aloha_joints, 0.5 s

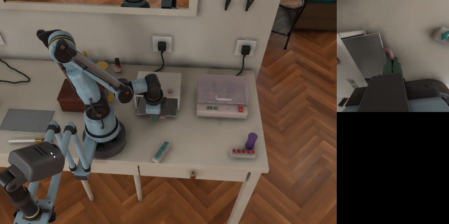R joints -22 -11 146 8 87 21, 178 103 787, 0 15 -99, 1 -99 -15, 7. Camera 277 -669 1736, -4 64 -77, 100 7 0
[-0.382, -0.196, 2.544, 0.137, 1.516, 0.369, 0.08]

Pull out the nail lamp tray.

[-0.009, -0.287, 2.505, 0.141, 1.568, 0.008, 0.00]
